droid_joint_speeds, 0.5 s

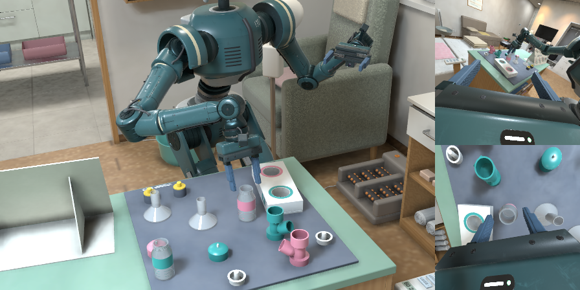R joints 42 61 -36 107 -121 94 49, 483 -368 902, 29 -9 -95, -31 -95 0, 63. L joints 1 32 24 124 -65 79 -41, 368 212 1052, 30 -95 -7, -95 -31 9, 110. Torso joints 359. Base. Camera 1396 -1237 1673, -68 58 -46, 67 74 -6

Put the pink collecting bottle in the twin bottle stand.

[-0.19, -0.03, -0.08, -0.07, -0.15, -0.25, 0.01, 0.43, 0.00, 0.00, 0.00, 0.00, 0.00, 0.00, 0.00, 0.00, 0.000, 0.000, 0.000, 0.000]
